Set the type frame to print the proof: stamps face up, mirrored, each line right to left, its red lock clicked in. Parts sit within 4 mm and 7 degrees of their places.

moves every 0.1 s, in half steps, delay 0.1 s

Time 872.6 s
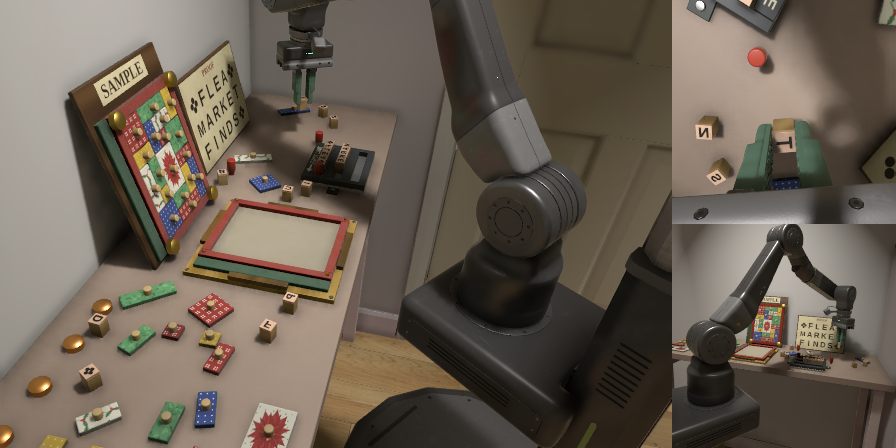C536 R494624528500600501408500462016e536522461

R548498389499542498500
R547500390498542501500
R547500390498542501500
R548502392499540498500
R543514402499536498500
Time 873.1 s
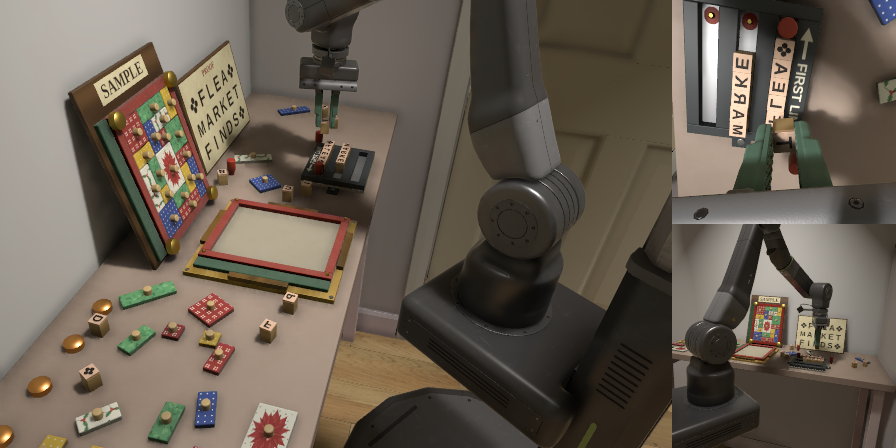C536 R506624499500600500400500500016e548509442

R536526417500532500500
R524532448498520501500
R511528477498508501500
R503516493
R500506497
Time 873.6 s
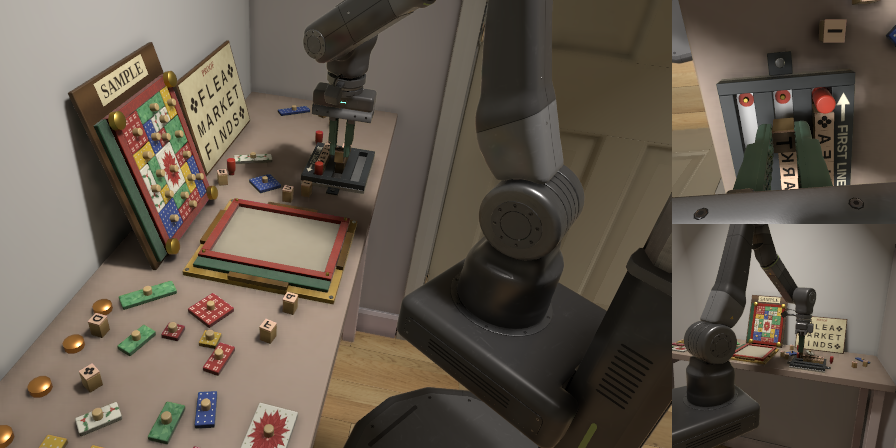C536 R513630484500600500402500519016e553505433

hold
hold
R501506502
R501514502
R503520500
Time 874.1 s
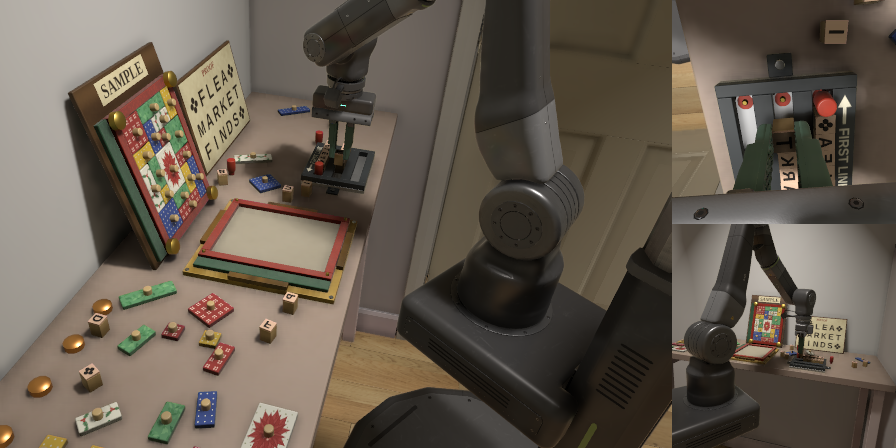C536 R513632484500600500402500519016e552506434

R502520499
R500520500
R500520500
R501516502
R501512502
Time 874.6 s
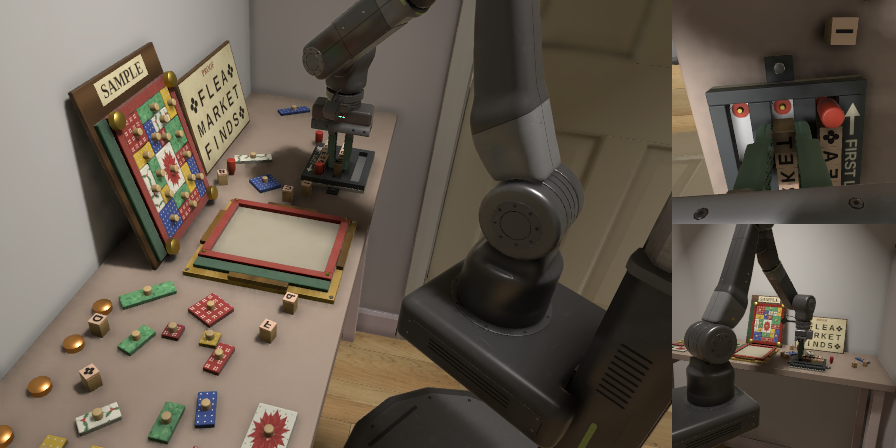C536 R513637485500600500402500519016e549507437

R504506502
R502502503
hold
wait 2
R502498499500502500511
hold
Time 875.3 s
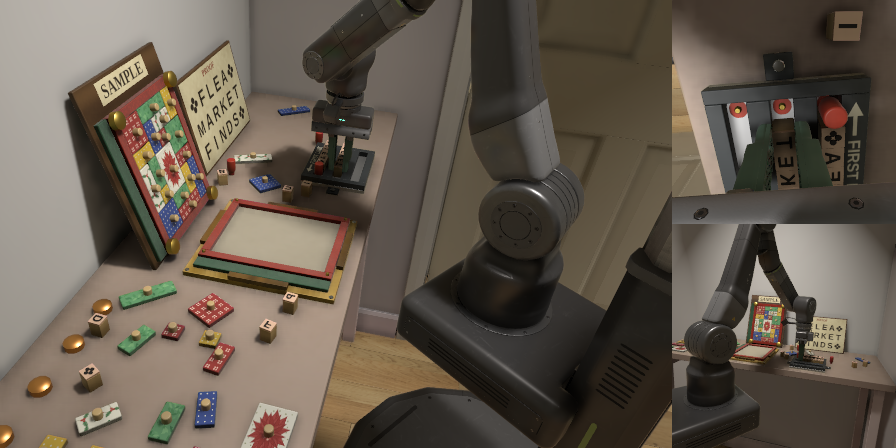C536 R513639485500600500402500519016e547508438

hold
hold
hold
hold
R502492499
R502480499
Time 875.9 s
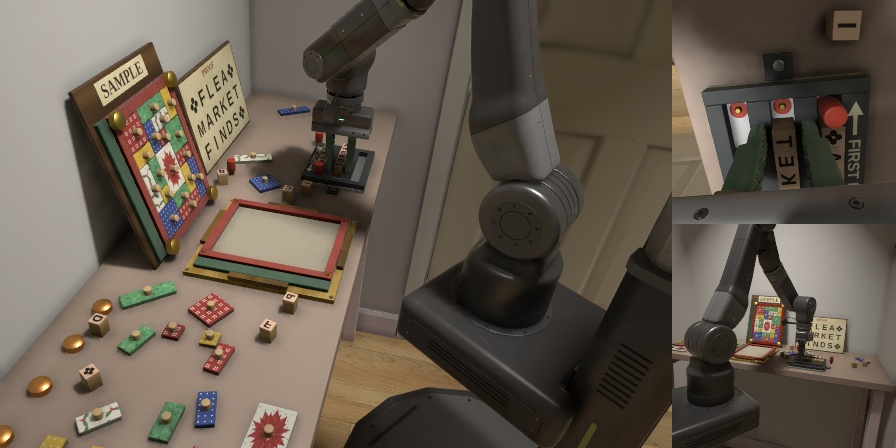C536 R513639485500600500402500520027e548508438

R499460508
R493442527500502500500
R486442552500504500500
R479460577500508500500
R475482592502508499500
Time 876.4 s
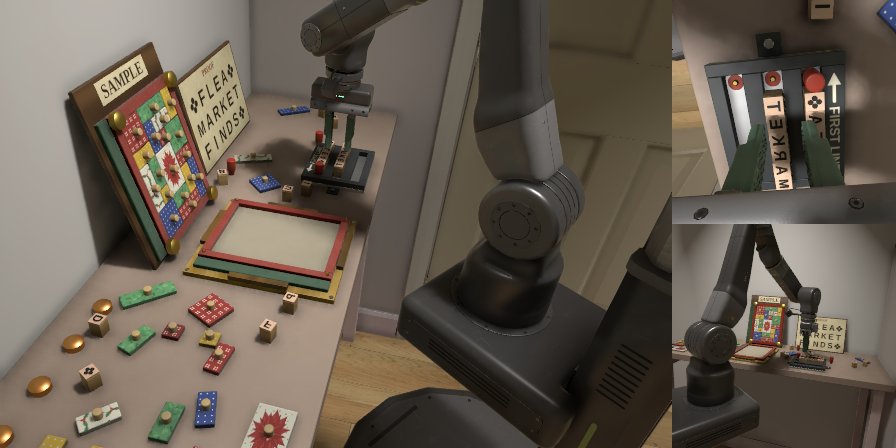C536 R512628491500600500402500521027e552506437

R472496599502508499500
R473508593500508500500
R476522586500508500500
R482530564501506502500
R491530536501504502500
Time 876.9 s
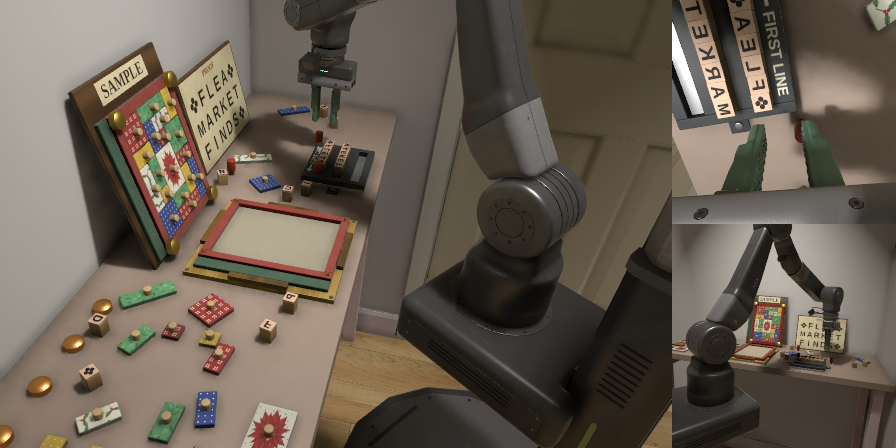C536 R504628516500600499404501529027e543515452

R498522511
hold
hold
hold
hold
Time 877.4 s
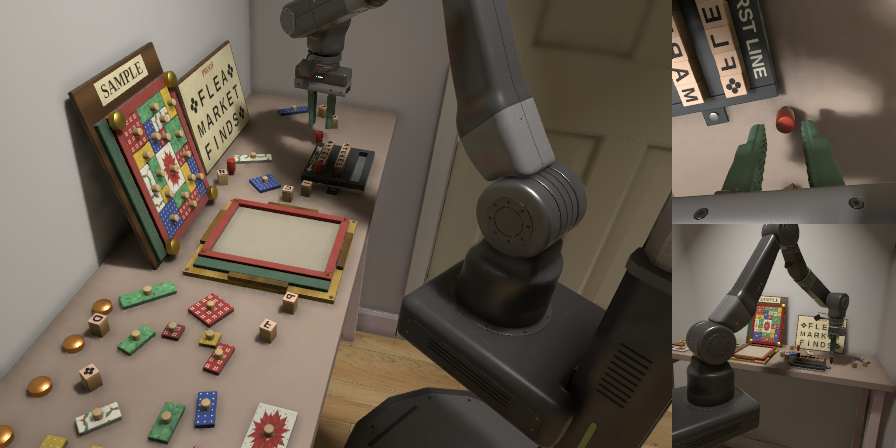C536 R503633521500600500405500530027e540518457

R500508500
R500518500
R499528498
R500530497
R502524499
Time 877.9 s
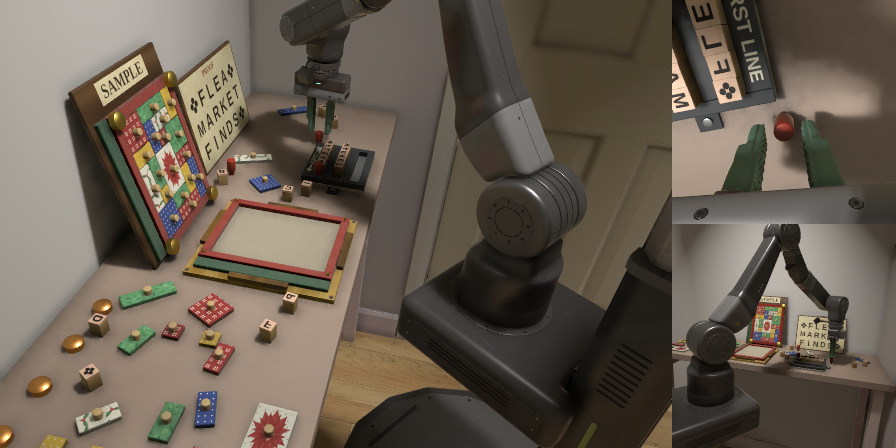C536 R503637521500600500405500530027e539520458

R502514499
R502506499
hold
hold
R500498497500500500473
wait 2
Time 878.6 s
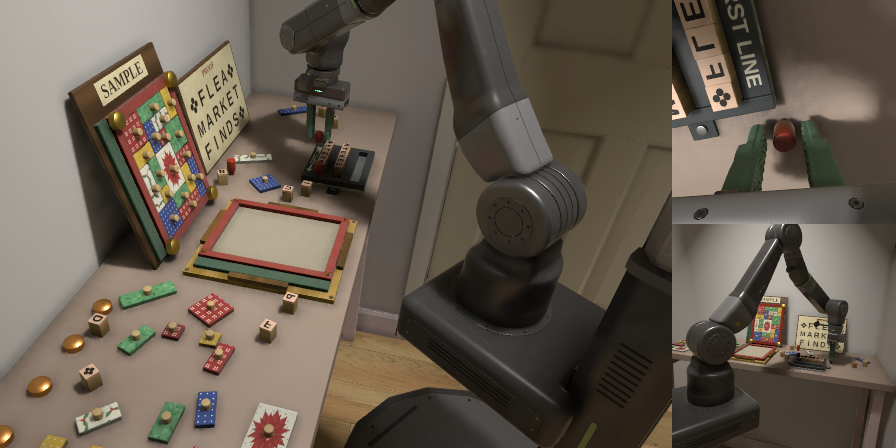C536 R503640521500600500405500530027e537521460

hold
hold
hold
R500492500
R500480500
R504458495
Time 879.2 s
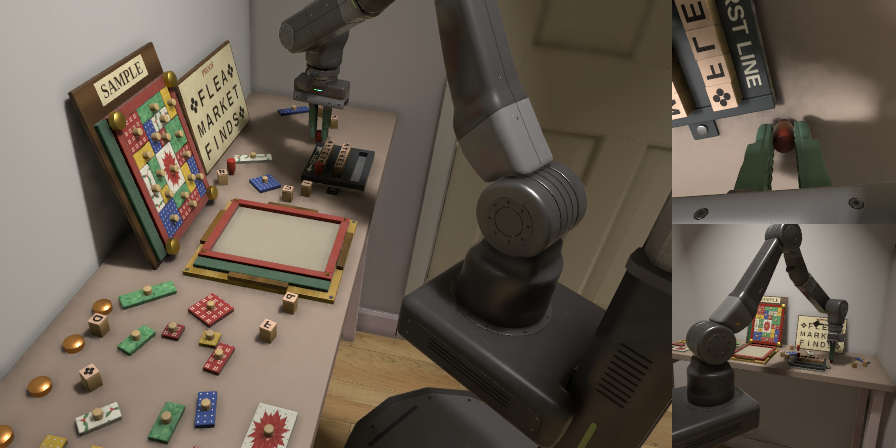C536 R502639521500600500405500530015e537521460

R506432484
R509424464500498500500
R514436441500494500500
R520458422500494500500
R522478410500494500500
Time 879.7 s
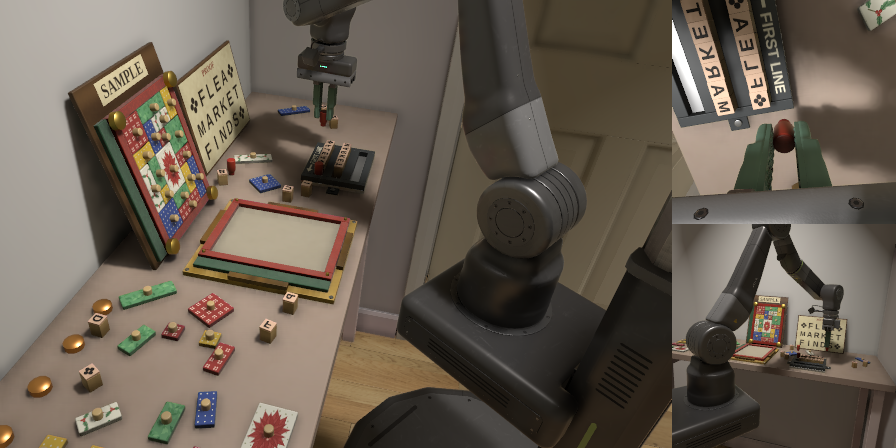C536 R505624512500600500404500528015e545513449

R521492406499492498500
R523502405499492498500
R523512409500492500500
R521526416500492500500
R516534437
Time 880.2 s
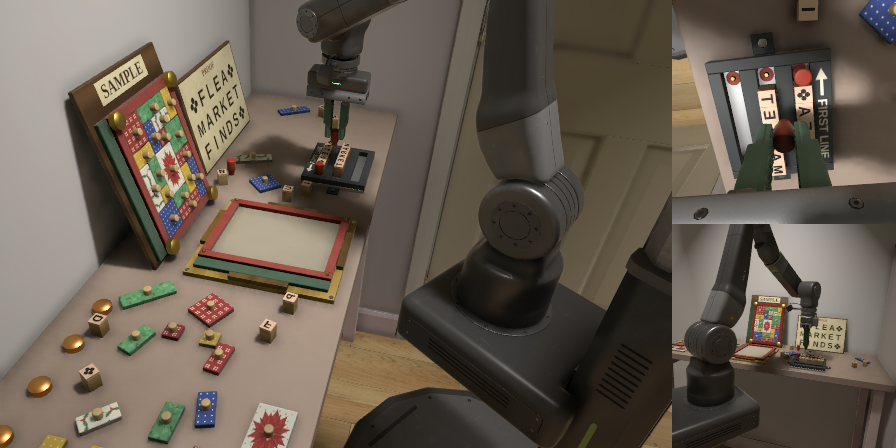C536 R511624487500600501402500521015e554505434

R510534466498498501500
R503524488
hold
hold
hold
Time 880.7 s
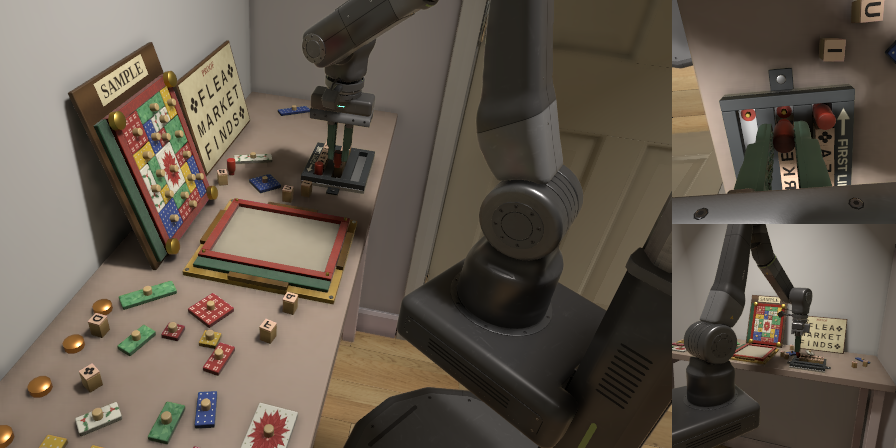C536 R512630481500600500402500519015e554505432

R503508500
R503516500
R500520500
R500520500
R502520499
R502516499
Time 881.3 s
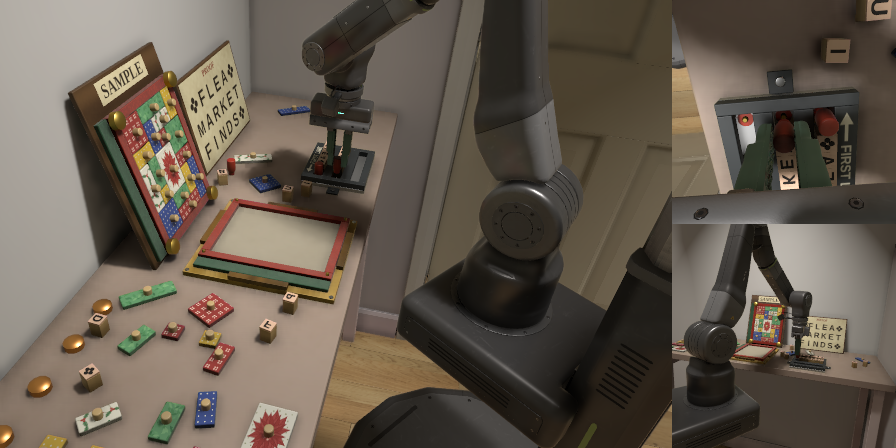C536 R512634481500600500402500519015e551506434

R502516499
R502516499
R502518499
R500520500
R500518500
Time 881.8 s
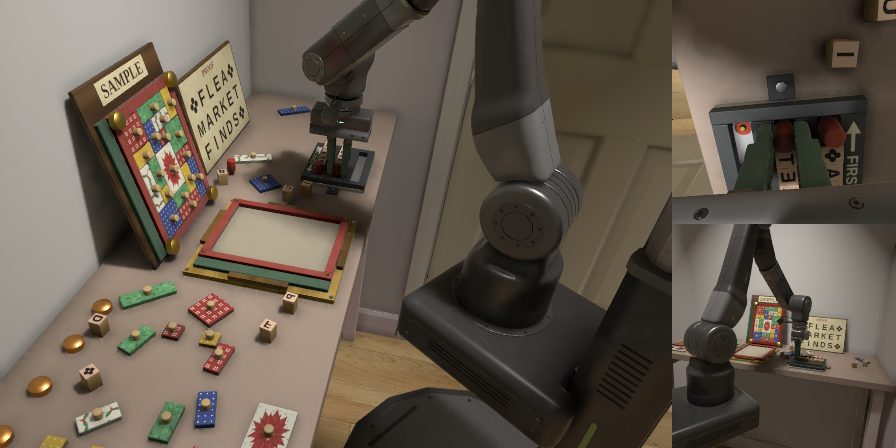C536 R513638481500600500402500519015e548507436

R500520500
hold
hold
R500514500
R500508500
R500500500
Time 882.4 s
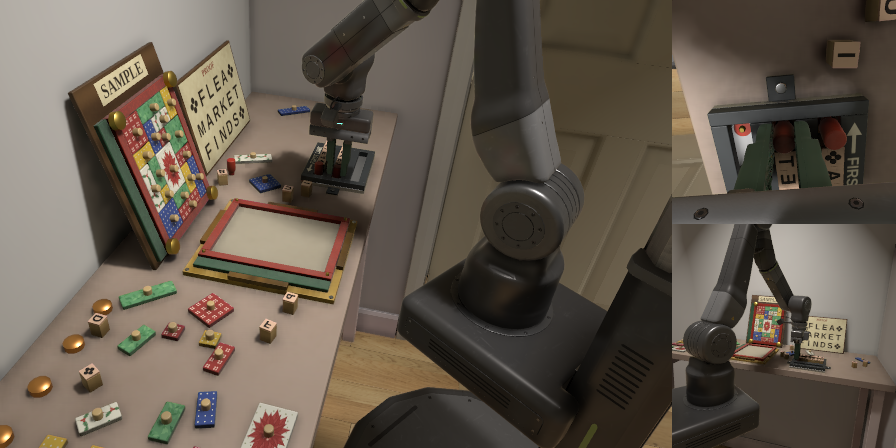C536 R513638481500600500402500519015e548507436

R500496500
hold
hold
R500494500500500500511
hold
hold
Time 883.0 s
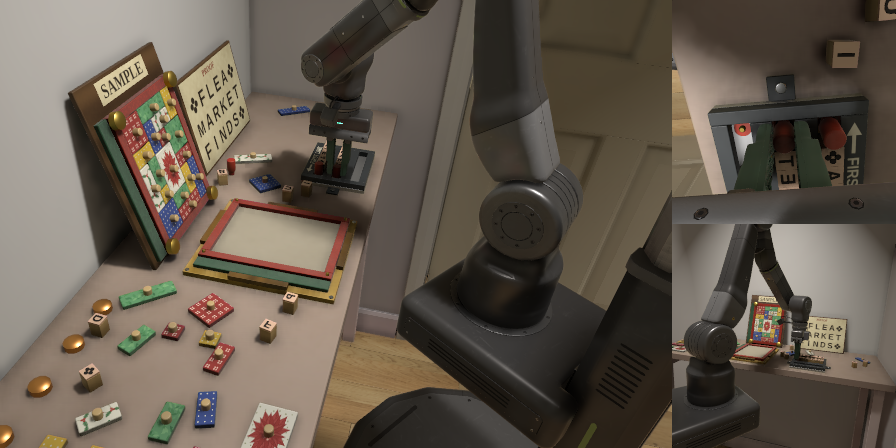C536 R513638481500600499402500519015e548507436

hold
R502496499
hold
R502494499
R502480499
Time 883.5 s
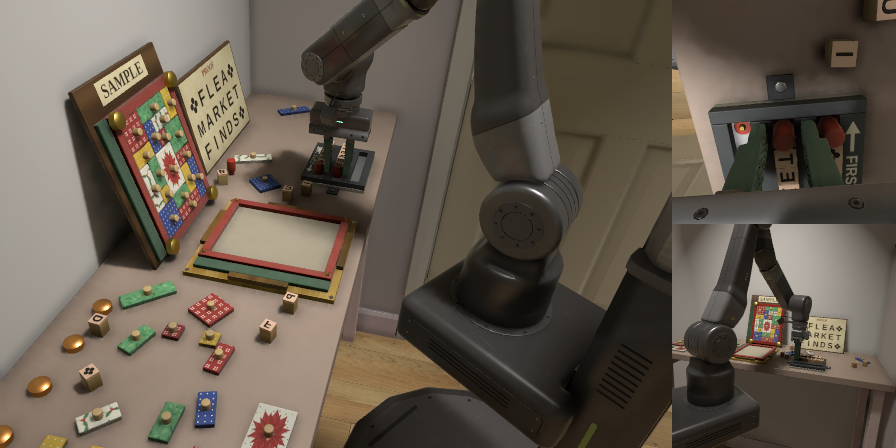C536 R512638481500600500402500519026e548507435

R499460488500496500500
R494444465500488500500
R488446435500476500500
R481464405500464500500
R475484387500458500500
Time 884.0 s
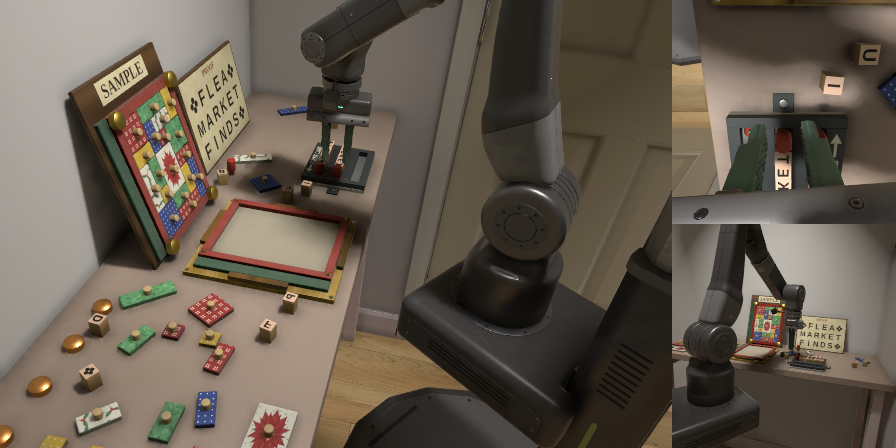C536 R510626471500600500400500507026e557503427

R475496380500456500500
R475500380500456500500
R475500380497456500500
R474500381497456500500
R474502381498456501500
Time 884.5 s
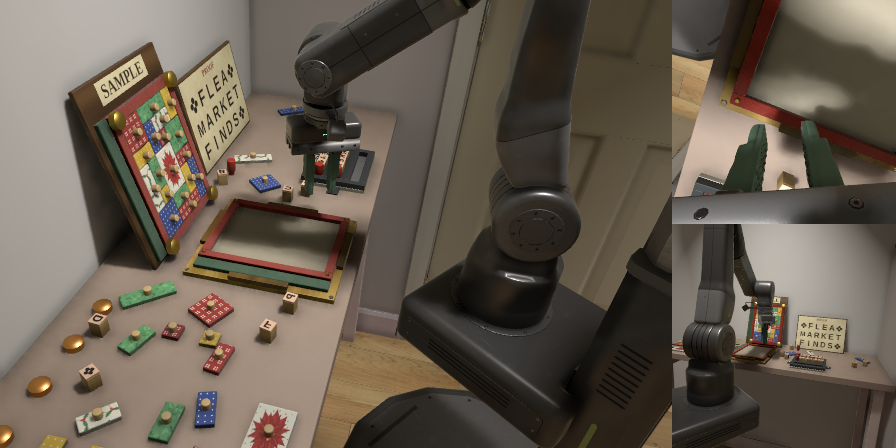C536 R504625439500600501406501467026e563501415

R475502380498456501500
R474500381497456500500
R474500381497456500500
R474500381498456501500
R474502381498456501500
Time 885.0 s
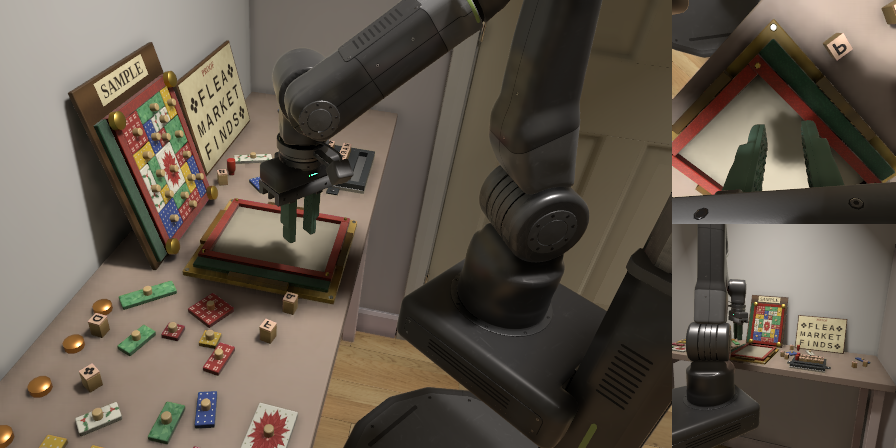C536 R497625407500600501427501432026e563501408

R474504381497454500500
R476516391497458500500
R479532406498464501500
R484540433500476500500
R492538464499488498500
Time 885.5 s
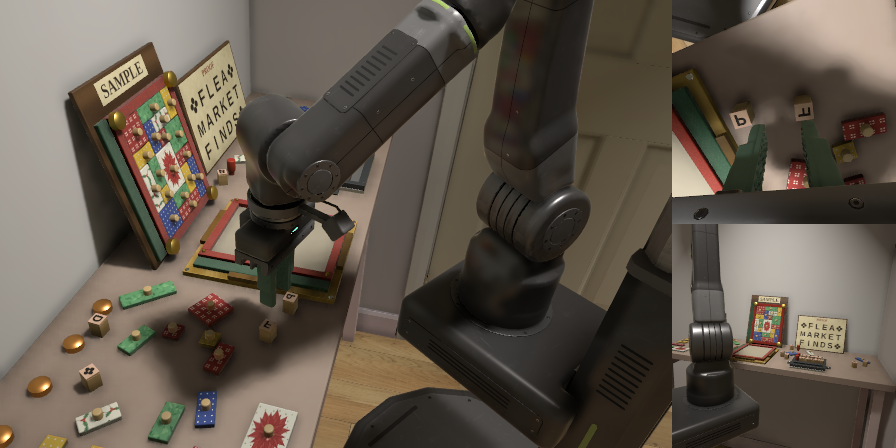C536 R491630379500600501456501410026e554504397

R497526490497496500500
hold
R501502502
hold
hold
hold
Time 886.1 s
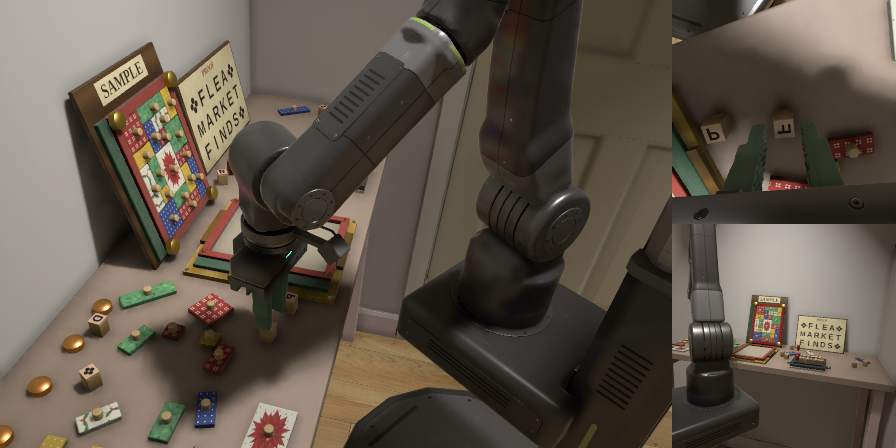C536 R490634376500600500459500409026e549506392

hold
R501500504
hold
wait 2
R500506500
R500516500
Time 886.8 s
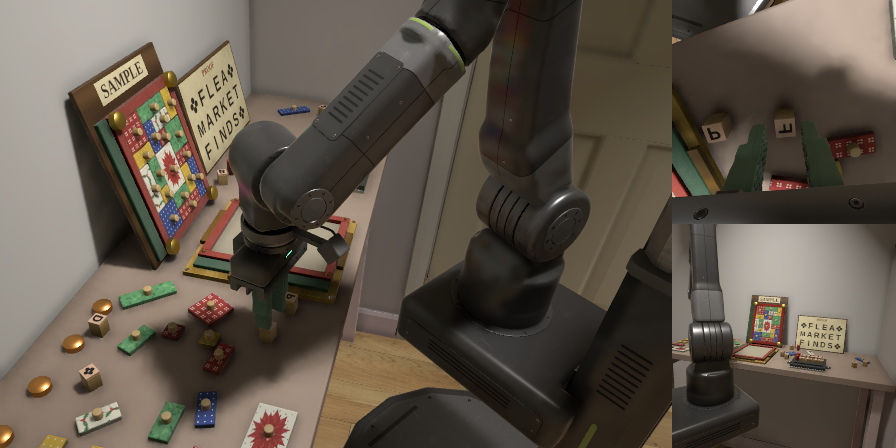C536 R490635377500600500459500409026e549506393

R500522500
R501524502
R501520502
R501514502500500500473
hold
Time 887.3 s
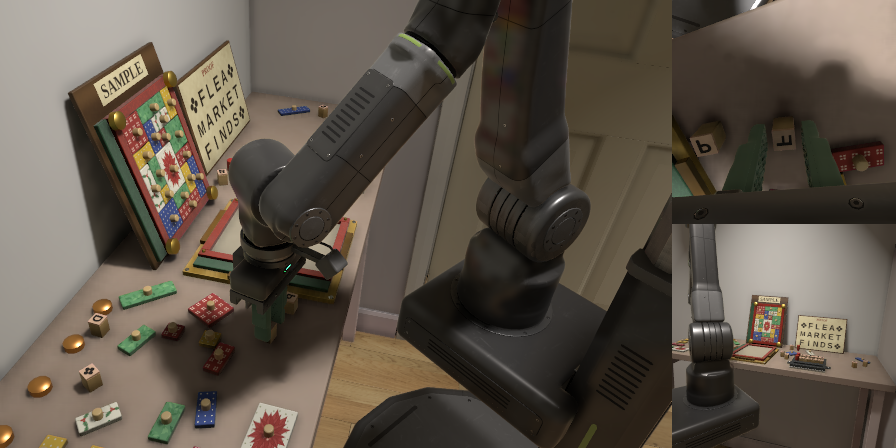C536 R490640376500600500459500409026e545508390

R501502502
hold
R501498502
R501486502
R501468502
R505442514500502500500
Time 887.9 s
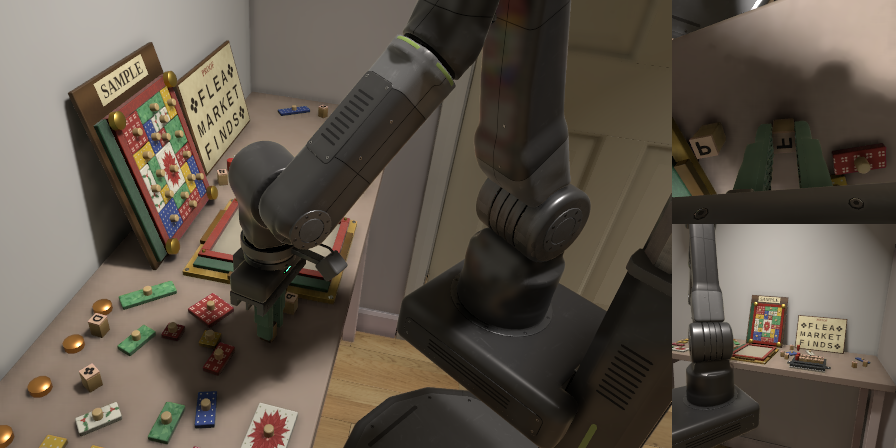C536 R490640377500600500459500409016e545508390

R509424530500508500500
R519432565500520500500
R529452595500528500500
R535476613500534500500
R535492618502536499500
